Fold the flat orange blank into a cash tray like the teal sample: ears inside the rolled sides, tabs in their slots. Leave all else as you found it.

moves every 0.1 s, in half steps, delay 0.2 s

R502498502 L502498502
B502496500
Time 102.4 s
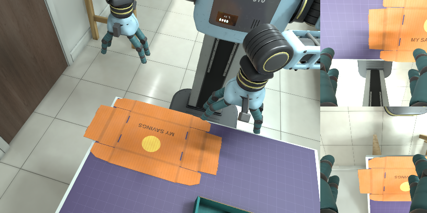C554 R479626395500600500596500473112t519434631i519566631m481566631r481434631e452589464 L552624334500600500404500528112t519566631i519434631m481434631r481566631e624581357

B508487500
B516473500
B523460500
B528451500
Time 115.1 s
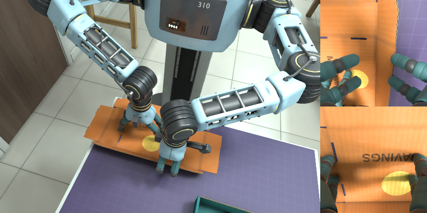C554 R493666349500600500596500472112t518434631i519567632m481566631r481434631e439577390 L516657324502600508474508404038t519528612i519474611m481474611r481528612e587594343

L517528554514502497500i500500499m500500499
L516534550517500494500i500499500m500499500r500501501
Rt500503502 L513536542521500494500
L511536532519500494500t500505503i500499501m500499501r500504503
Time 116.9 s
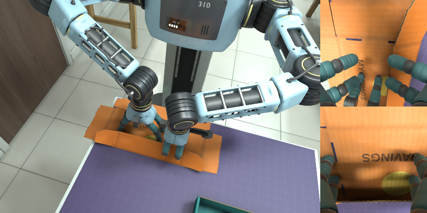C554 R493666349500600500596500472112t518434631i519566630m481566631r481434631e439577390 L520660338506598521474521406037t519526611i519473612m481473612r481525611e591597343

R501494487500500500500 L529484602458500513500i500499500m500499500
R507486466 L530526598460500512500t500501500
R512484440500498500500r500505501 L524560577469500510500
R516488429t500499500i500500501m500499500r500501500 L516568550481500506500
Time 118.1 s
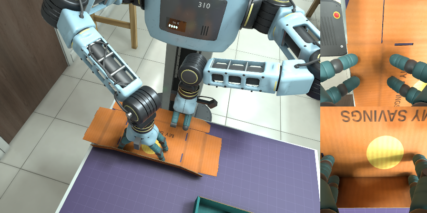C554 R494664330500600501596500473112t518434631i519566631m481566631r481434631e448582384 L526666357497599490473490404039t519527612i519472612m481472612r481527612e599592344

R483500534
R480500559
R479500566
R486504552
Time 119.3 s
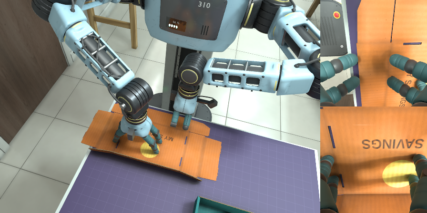C554 R490666339500600500596500473112t518434631i519566631m481566631r481433631e441580388 L526666358497599490473489404039t519527612i519472612m481472612r481527612e599592344

hold
Ri500499500r500502500 L501510504
L503518505
Rt500501501 L503524505
Ri500499500r500502501 L501520504
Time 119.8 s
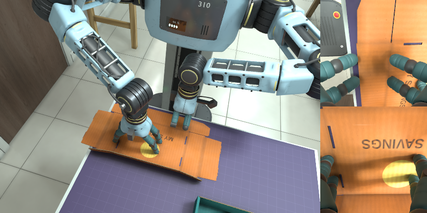C554 R490666339500600500596500473112t518433631i519566631m481566631r481433630e441580388 L526667358497599490473489404039t519527612i519472612m481472612r481527612e599592344

L500514500
Rr500503502 L500508498
L498506492
L498504488
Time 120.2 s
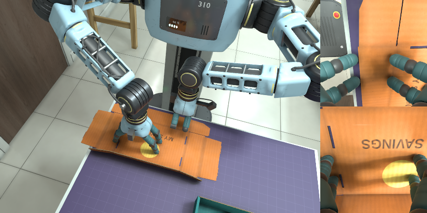C554 R490666339500600500596500473112t518433631i519566631m481566631r481433630e441580388 L526670358497599490473490404039t519527612i519473612m481473612r481527612e598594344

Rt500502500 L494504483i500499501m500499501
L494502483
Ri500499501 L495496485
Rm500499500r500504501 L497492486i500499501m500499501
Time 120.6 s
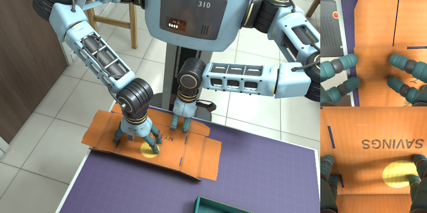C554 R490666339500600500596500473112t518433631i519566630m481566631r481433631e441580388 L526670357497600490473490404038t519527612i519473611m481473611r481527612e598594344

Rt501502501 L498488488
L498484488
Rr500504502 L496482491i500502498m500502498
Ri500498501m500499501 L496484491m500503497
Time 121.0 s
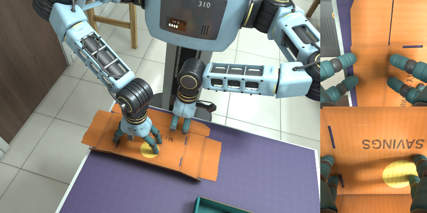C554 R490666339500600500596500473112t519434631i519567631m481566631r481433631e441580388 L526669356497600490473490404041t519527612i519470614m481470614r481527612e598594344

Rt500502502 L496488491i500503497m500504497
L496490489i500504497
Ri500498501 L496492489i500504496m500505496
L494492489i500504496
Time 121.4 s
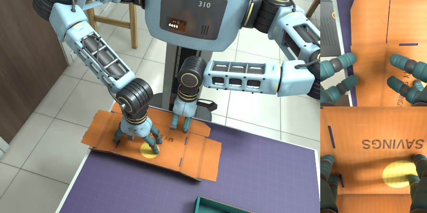C554 R490666338500600500596500473112t519433631i519567631m481566631r481433631e441580388 L526666355497599490473490404041t519527612i519470614m481470614r481527612e599593344

L494490489i500505496m500505495
Rt500503500i500498501r500505502 L493488487m500505495
L492484483i500505496m500505495
L492482481m500505495
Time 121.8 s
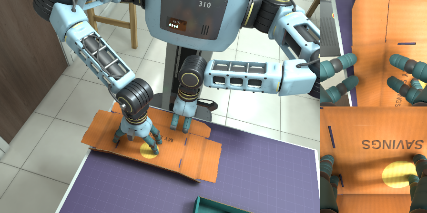C554 R490666338500600500596500472112t519433632i519566631m481566631r481433631e441580388 L526665354497599490473490404040t519527612i519471613m481471613r481527612e599592344

L492486481
Ri500497501 Lm500505496
hold
hold
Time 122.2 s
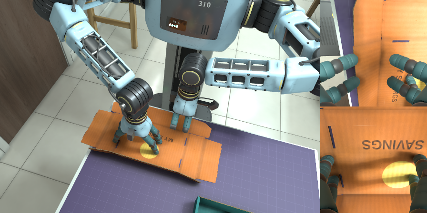C554 R490666338500600499596500472112t519434631i519567631m481566631r481433631e441580388 L525662353497600491472490404038t519527612i519474611m481473611r481527612e600591344

Li500501499
Rr500506502 Lm500503498
Rm500498500 L493502487498500500500i500501500m500502498
L491494475i500501500
L488486464498502500500i500500501m500502498
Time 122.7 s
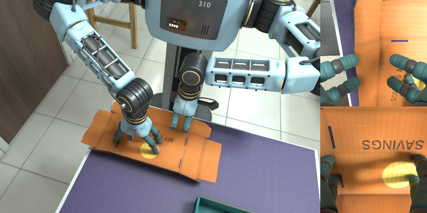C554 R490666338500600499596500472112t519434631i519567631m481566631r481433631e441580388 L525662353497600491472490404037t519527612i519474610m481473611r481527612e600591344

Rt500503502i500496502m500498501 L486486452m500502499
L485494448i500499501
L485504446m500501500
L485514446496500501500i500498503m500500501
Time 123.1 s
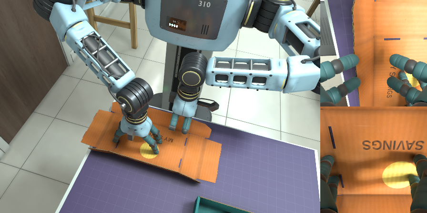C554 R490666339500600499596500472112t518434631i519567631m481566630r481434631e441580388 L524659350497600491471490405037t519527612i519474610m481474610r481527612e600590344

L483522446490500502500i500496504m500498502
Rt500503501i500495501 L485528448484500503500i500494505m500497504
L488530460483500506500i500492506m500495505
Rr500506502 L493524477i500491507m500493506
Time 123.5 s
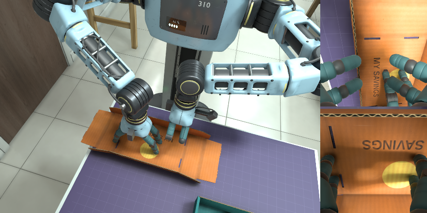C554 R490666338500600500596500472112t518434631i519567631m481567631r481434631e441580388 L521658341497599490471490405034t519527612i519477608m481477608r481527612e598590344

Rm500497502 Li500489507m500492506
Ri500495502 Li500488506m500491505
Rt500503501 Li500487506m500490505
R500500500500500500500 L500500500500500500500i500486506m500489505
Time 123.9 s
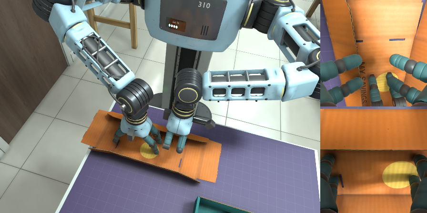C554 R490666338500600500596500473112t519434631i519567630m481567631r481434631e441580388 L520661335495598483472483406034t519527612i519478610m481477610r481527612e597592344

Rt500503500 Li500485506m500488505
Ri500495502 Li500485505m500488504
Li500486504m500488503
Li500486503m500489503
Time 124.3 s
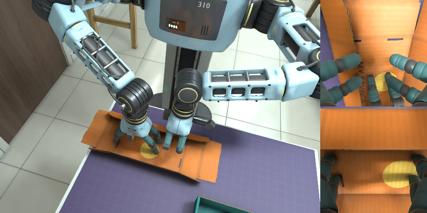C554 R490666338500600500596500472112t519435631i519565631m481566631r481435631e441580388 L519661334495598483472483406036t519527612i519475612m481475612r481527612e597591344

Rt500500501r500503501
R501510504m500497500 L504516507496500501500i500486503
R501518504t500499500i500498501r500502501 L504526507492500502500m500490503
R501522504500498500500 L503534505491500504500
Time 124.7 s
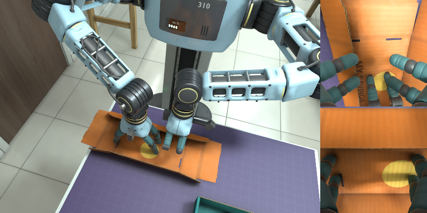C554 R490666338500600500596500473112t519436631i519564631m481566632r481436632e441580388 L519660334495598483472483406038t519527612i519473612m481473612r481527612e597591344

Rt500499500r500502501 L501536504
Ri500499501m500498501r500502501 L500536502494500501500m500487504
Li500482505m500486505
Rr500502501 L502528502496500501500i500481506m500484506
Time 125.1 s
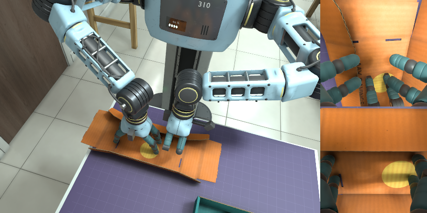C554 R490666338500600499596500473112t519434631i519565631m481565631r481435631e441580388 L519662334493598480472479406036t519527612i519476610m481475610r481527612e597592344

Li500480507m500483507
Ri500500501 L503524504i500479508m500482508
Ri500501500m500499501 Li500478508m500482508
Rt500499499r500501500 L504520507i500477508m500481508
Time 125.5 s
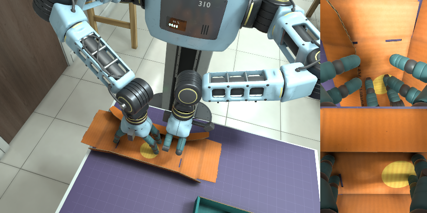C554 R490666338500600499596500473112t518434631i519565632m481565631r481435631e441580388 L519663333493598479472478407035t519527612i519476609m481476609r481527612e597592344

L504512511i500477509m500480509
Ri500501499 L507496515498502500500i500475509m500479509
Rm500499500 L510474516498506498500m500478509
L526450519499526494500t500504503i500471508m500474509r500504503
L541422512498550490500m500492502r500505504
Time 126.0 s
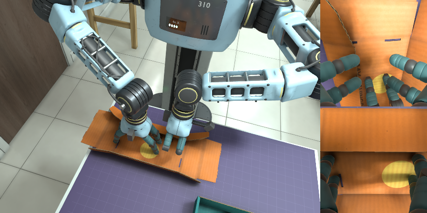C554 R490666338500600500596499473112t519434631i519565632m481566631r481435631e441580388 L519662333493598479471478407037t519527612i519475611m481474611r481527612e597592344

L562424516499578484500t500509507i500478501m500499500r500509507
Ri500502499 L578444521500596480500t500507505i500483499m500503498
Rr500501500 L587468525501608477500t500508509i500495503m500499505r500509509
L591484524503612477500t500504505i500506500m500499503r500504505e587494533
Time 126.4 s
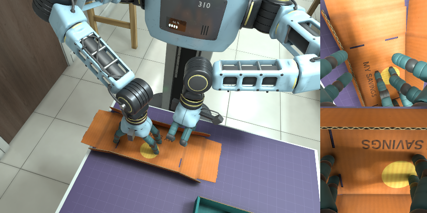C554 R490666338500600499596500473112t519434631i519565631m481566631r481434631e441580388 L525653337493598480450479416061t519532616i519455622m481460620r481532616e604588346

L591492526504612479500t500505510i500505507m500495510r500507511
Rr500500501 L589496524504612479500t500502506i500506505m500497506r500503506
Rt500499500i500503499 L583498524502606481500t500506506i500499506m500494507r500506507
L574502521503596483500t500502503i500500503m500498503r500502503
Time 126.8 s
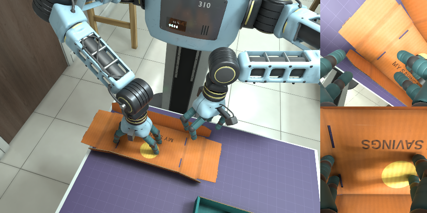C554 R490666338500600499596500473112t519434631i519565631m481566631r481434630e441580388 L541648341494599485406490467072t519542627i519454627m481458627r481542627e622587353

L559502518503576487500t500505502i500497502m500496502r500504502
Rt501499501 L544504513504556491500t500503500
Rm500500501 L526502509503534493500
Ri500503499 L513502503502518498500
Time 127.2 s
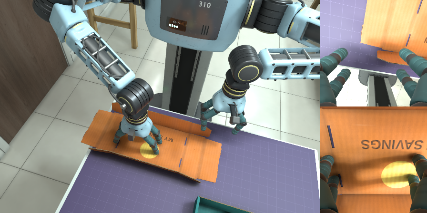C554 R490666338500600499596500473112t519434631i519565631m481565631r481434631e441580388 L552648344496599489401497514076t518546631i519454631m481454631r481546631e630589358

hold
Rt500500499i500503500m500501500
Ri500503500
Rt500500499m500501499
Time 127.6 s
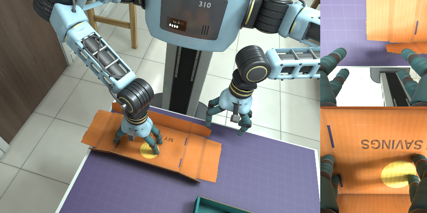C554 R491666338500600499596500473112t519433632i519566631m481565632r481434631e441580388 L556649345496599490404499529080t518548631i519452631m481452631r481548631e633590360

R497520505502500500500
Ri500500499r500501500 L498500500
L496500501
Ri500499500
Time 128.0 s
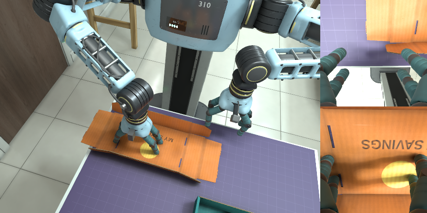C554 R490666338500600499596500473112t519434631i519568631m481566631r481434631e441580388 L556649345496599490404499529080t518548631i519452631m481452631r481548631e633590360

hold
hold
Ri500498501r500501501 L498524498498500500500
L497546496496500501500
Rt500501500i500497501 L497566495494500501500e495514495
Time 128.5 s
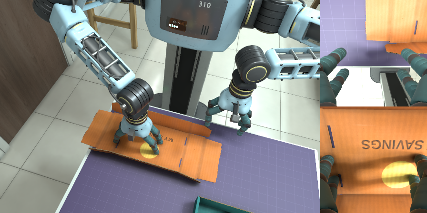C554 R490666338500600500596500473112t519434631i519568630m481566631r481434631e441580388 L556649345496599490404499529080t518548631i519452631m481452631r481548631e633590360

L497570495e494516493
L498562488496500501500
Ri500497501 L495550476
Ri500496501 L491532457
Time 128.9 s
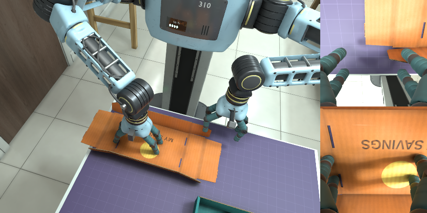C554 R490666338500600499596500473112t519434631i519568630m481566631r481434631e441580388 L555659344496599488404499529080t518548631i519452631m481452631r481548631e632593359

Rt500500501i500496502 L483516438
L471506430500500500500
Ri500495502 L461502432502500500500
Ri500495502r500502500 L446500446505500497500
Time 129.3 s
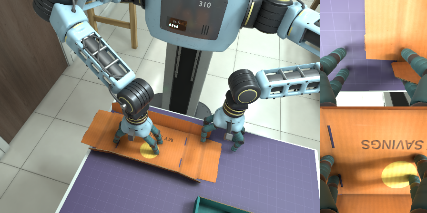C554 R490666338500600499596500473112t519434631i519568630m481566631r481434631e441580388 L554664339495599488404499529080t518548631i519452631m481452631r481548631e630594357

Rt500501500 L435498460509500496500
L426498479511500496500
Ri500495502 L423498495514500497500r500501500
Rm500500501 L428498517514500497500
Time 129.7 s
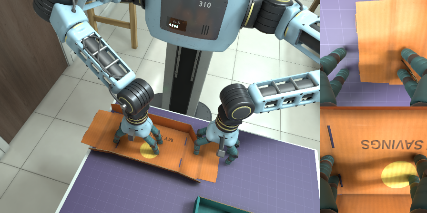C554 R490666338500600500596500473112t518434631i519567630m481566631r481434631e441580388 L546664328497600492404500529080t518548631i519452631m481452631r481548631e618594350

Ri500494503r500502501 L433496532512500498500e434496479
L448496545
L461494549504500499500
Ri500493502 L477496546
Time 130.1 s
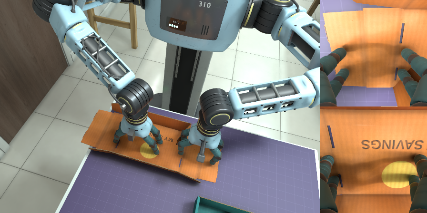C554 R490666338500600500596500473112t518434631i519567631m481566631r481434631e441580388 L536664330499600499404499529080t518548631i519452631m481452631r481548631e609594346

Rm500499500 L487496537
Rt500501501 L495498526
Ri500493503 L500498512
Rr500502502 L506500499
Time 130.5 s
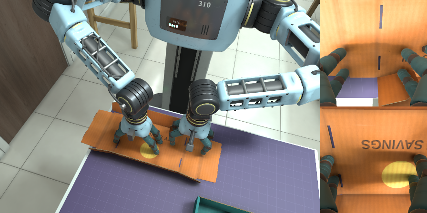C554 R490666338500600499596500473112t518434631i519567631m481566632r481434631e441580388 L530663337499600500404499529080t518548631i519452631m481452631r481548631e605593345

Ri500492503 L514500489
L527504482
L540508477
L552512475
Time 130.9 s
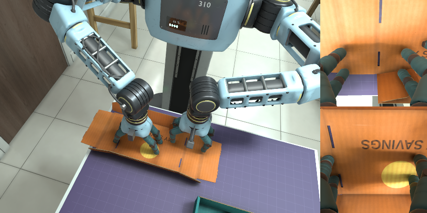C554 R490666338500600500596500473112t518433631i519567631m481566631r481433631e441580388 L532663338499600500404499529080t518548631i519452631m481452631r481548631e607593346

L557512478
Rt500502500m500500499 L552508483
Rr500503500 L545500489
Ri500492502 L533482493
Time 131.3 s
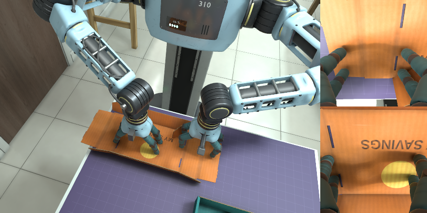C554 R490666338500600500596500473112t518433631i519567631m481566631r481433632e441580388 L539664334499600500404499529080t518548631i519452631m481452631r481548631e613594347

L522464497
Rm500500501 L509446496
Rt501502501i500491503 L502436489502500498500
L494426460504500497500e485468497
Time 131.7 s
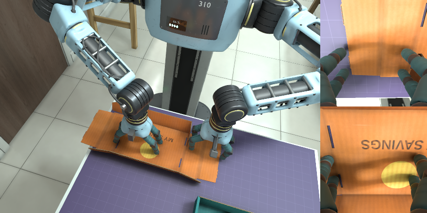C554 R490666338500600500596500473112t518434630i519567630m481566630r481433631e441580388 L546663333499600500404499529080t518548631i519452631m481452631r481548631e619594350

L489424427507498496500
Rt500503502r500503502 L484444393511500496500
Ri500491504 L483474377513500495500
L483518381513500495500
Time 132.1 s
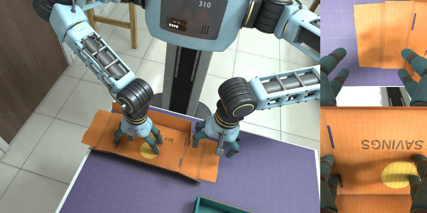C554 R490666338500600499596500473112t519434631i519567630m481566631r481434630e441580388 L546651328500600502404499529080t518548631i519452631m481452631r481548631e618589350

L487554397513500495500
Ri500490503 L492574430509500496500
L496578462505500497500
Rr500504501 L503568493
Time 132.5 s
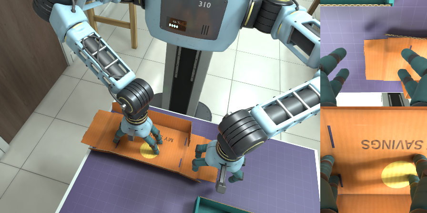C554 R490666338500600500596500473112t519434631i519567631m481566631r481434631e441580388 L543652307503599512404499529080t518548631i519452631m481452631r481548631e602592345

Rm500499500 L510564520t500499501
L521560551503502493500t499498502
Rt501503501 L527552580t498496503
Ri500492503m500498501 L520532598502508489500t496496502e543496511
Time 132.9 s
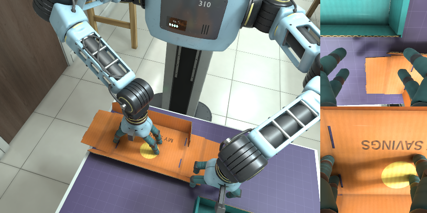C554 R490666338500600500596500473112t518434631i519566631m481567631r481434631e441580388 L543658303499599512404495526083t521551629i519452631m481452631r481548631e603595344

L508514598498508492500t495499501
Rt500506501i500493503r500505502 L490506590495508497500t495503500
Rt500507502 L470504580494506499500t496505500
Ri500494503m500497502 L451504569492506502500t496510499
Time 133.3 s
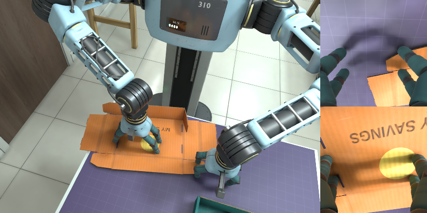C554 R490666339501600500597500475112t519432630i519565631m481567630r481433630e440580388 L547663315501599512403498526074t521543632i519452631m481452631r481548631e611595347

Rr500506503 L435504559488506502500t496515499
Ri500496502 L425502542488506502500t496518498
Rm500496501r500507503 L419502525491506504500t496523498
Ri500497501m500496501r500508503 L428498499t500508499
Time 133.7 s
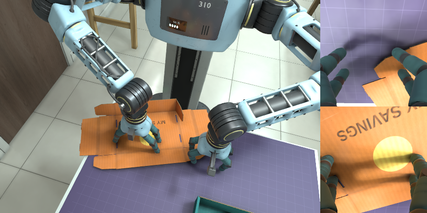C554 R490666339501600500597499475112t519433630i519563633m481567631r481432630e440580388 L540663326501600504404500526068t518536632i519452631m481452631r481548631e609594346

R500520498i500497501 L441498482496502503500t503498500
Rt500505502i500497501m500495502 L456498474t503494501
Ri500498501 L468498476
Ri500498500m500494502 L484498481
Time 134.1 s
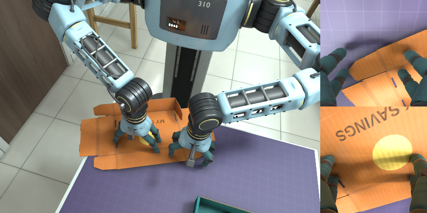C554 R490666339501600500597499475112t519434631i519564632m481568630r481433631e440580388 L529663327500600501404500528084t517552631i519452631m481452631r481548631e602594344

Rt500504502r500508502 L496500489
Ri500499500m500493502 L509500496
L518502500
Rm500493503r500508503 L535506499
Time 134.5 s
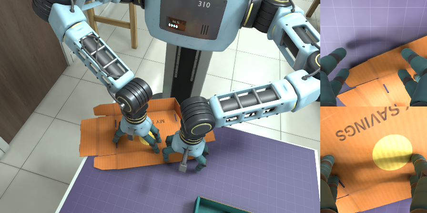C554 R490666339501600500597500475112t519434631i519564632m481568630r481433631e441580388 L525663323500600500404499529080t519548631i519452631m481452631r481548631e598594344

Ri500500501r500507503 L548510494
Rm500493503 L557512490
Ri500501500m500492503 L560512485
Rr500507503 L554508483
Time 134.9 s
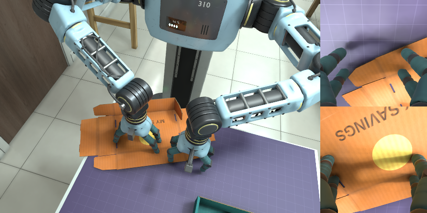C554 R490666339500600500597500474112t519434631i519564632m481567630r481434631e441580388 L531664323499600500404499529080t519548631i519452631m481452631r481548631e604595345

L545502482
Rt499504502m500492503 L532484485
Ri500502499 L522466489t500495499i500505499m500505499r500495499
Rm500492503 L525458501503500504500t500489489i500512487m500512487r500488487e529480512
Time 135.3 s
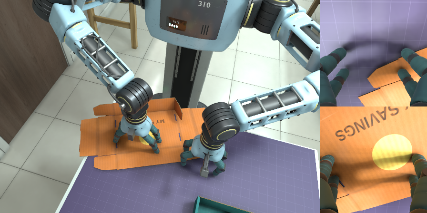C554 R490666339500600500597500474112t519434631i519565632m481567631r481434631e441580388 L539665321499600500404499529080t519548631i519452631m481452631r481548631e610595346

Rm500492503 L530466514504500509500t500487486i500513486m500514486r500487486
Ri500502499 L536500525505500513500t500485483i500515483m500515483r500485483
Rt500504501m500491503 L537536529505500515500t500497498i500503499m500503499r500497499
Ri500502499 L527554523504500511500t500493498i500512496m500512496r500488496
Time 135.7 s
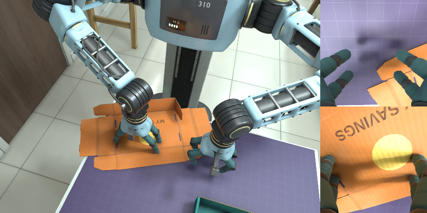C554 R490666339500600500597500474112t518434632i519565631m481567631r481434631e441580388 L544659321497600501404497529059t519537622i519462623m481462623r481538623e615593348

Rr500507502 L515552513504500507500t500499499i500502499m500502499r500498499
L505532505t500492495i500511494m500511494r500488494
Ri500503499 Lt500488493i500516491m500517491r500483491
Ri500503500 L500506500t500501499i500498499m500499499r500501499
